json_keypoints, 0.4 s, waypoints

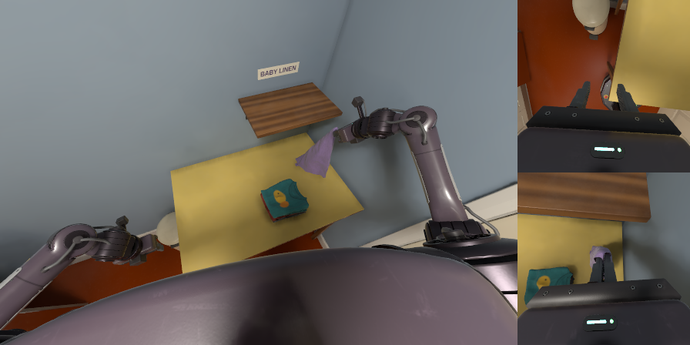R 576 -418 348, 65 6 -76, 27 -95 15, 2. L 299 347 162, 9 2 -100, 24 -97 0, 50. Base. Camera 124 -13 842, 54 -10 -83, -18 -98 0
{"right": {"points": [498.7, -425.4, 439.2, 573.3, -407.3, 346.3, 579.1, -428.0, 349.5]}, "left": {"points": [288.7, 344.8, 281.6, 307.3, 313.7, 162.1, 290.5, 381.2, 162.1]}, "base": [0.0, 0.0, 0.000]}

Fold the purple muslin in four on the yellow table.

{"right": {"points": [487.7, -416.3, 482.4, 568.7, -404.0, 394.2, 573.6, -422.9, 398.3]}, "left": {"points": [288.8, 345.0, 281.6, 307.5, 313.7, 162.1, 290.7, 381.3, 162.1]}, "base": [0.0, 0.2, 0.000]}
